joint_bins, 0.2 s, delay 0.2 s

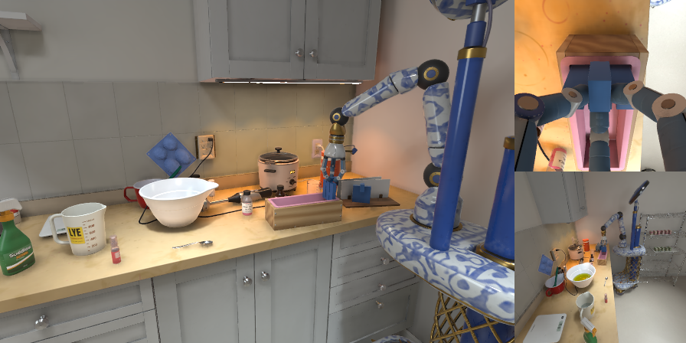R joints -19 6 15 116 1 55 -109, 370 219 170, 2 7 -100, -80 60 3, 13, tips 0 -16 146, 15 7 146, -9 4 145. Torso joints 581. Base. Camera -538 938 497, 89 -38 -25, -39 -92 -1

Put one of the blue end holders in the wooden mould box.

128 132 128 133 127 119 129 0 128 128 128 128 128 128 128 128 128 128 128 128 128
